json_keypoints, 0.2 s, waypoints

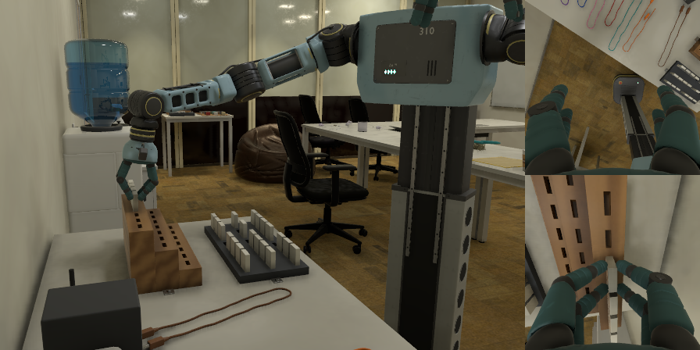R 578 -497 187, 13 -9 -99, 84 -52 16, 9, tips 19 -13 130, 19 12 131, -19 12 131, -19 -13 131. L 503 233 562, 0 0 -100, 0 -100 0, 112, tips 19 66 131, 19 -66 131, -19 -66 131, -19 66 131. Base. Camera 1240 457 468, -76 -62 -20, -64 77 1
{"right": {"points": [561.9, -485.5, 305.5, 565.8, -489.1, 184.8, 590.3, -504.3, 189.5], "thumb": [18.6, -13.4, 130.1], "index": [18.6, 12.1, 130.8], "middle": [-18.6, 12.2, 131.1], "ring": [-18.6, -12.9, 131.2]}, "left": {"points": [503.4, 232.4, 681.7, 503.2, 166.7, 561.7, 503.1, 298.4, 561.8], "thumb": [18.6, 66.1, 131.0], "index": [18.6, -66.1, 131.0], "middle": [-18.6, -66.1, 131.0], "ring": [-18.6, 66.1, 131.0]}, "base": [0.0, 0.0, 0.000]}

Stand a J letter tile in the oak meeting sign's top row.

{"right": {"points": [560.7, -484.7, 308.9, 562.6, -487.0, 187.8, 591.1, -504.6, 193.3], "thumb": [18.6, -14.9, 129.8], "index": [18.6, 13.8, 130.3], "middle": [-18.6, 13.9, 130.7], "ring": [-18.6, -14.6, 130.8]}, "left": {"points": [503.3, 232.4, 681.7, 503.1, 166.6, 561.7, 503.1, 298.3, 561.7]}}
